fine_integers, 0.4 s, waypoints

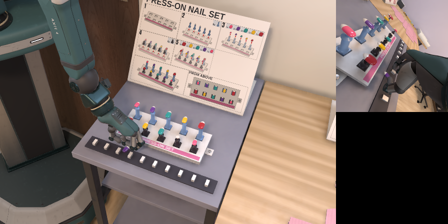R 485 219 6, 5 -7 -100, 84 54 0, 17, tips 16 23 106, 17 67 108, 6 43 74. Base. Camera 1100 -26 828, -59 37 -72, 51 86 2
48486,21885,576,14723,26869,-607,1715,1630,2327,10609,1716,6744,10772,609,4340,7443,0,0,0

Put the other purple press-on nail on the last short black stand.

48485,21916,580,14730,26856,-616,945,1693,3035,10418,1823,5993,10472,610,4337,7240,-2,2,0
